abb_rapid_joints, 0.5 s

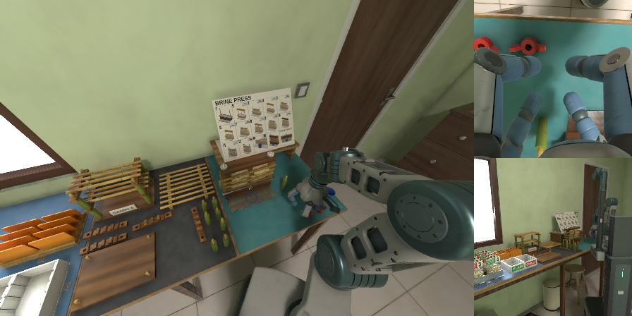R joints 5 -29 -10 140 0 50 -69, 435 84 90, 0 0 -100, -6 100 0, 45, tips 0 -32 157, 32 0 157, 0 32 157, -32 0 157. Torso joints 595. Base. Head 25 45. Camera 14 197 707, 64 30 -71, 42 -91 0
MoveAbsJ [4.5,-28.9,-10.3,140.4,-0.4,50.0,-68.5], vmax, fine, tool0;
g_MoveTo 45.4;
Set_thumb [0.0,-32.1,157.3];
Set_index [32.4,0.0,157.1];
Set_middle [0.0,32.2,157.5];
Set_ring [-32.2,0.0,157.3];
Set_torso [595.3];
Set_base [0.0,0.0,0.0];
Set_head [25.1,44.9];

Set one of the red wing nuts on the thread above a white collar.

MoveAbsJ [10.3,-27.8,-4.6,141.5,0.0,43.1,-76.9], vmax, fine, tool0;
g_MoveTo 45.2;
Set_thumb [0.0,-32.2,157.3];
Set_index [32.5,0.0,157.0];
Set_middle [0.0,32.3,157.4];
Set_ring [-32.3,0.0,157.2];
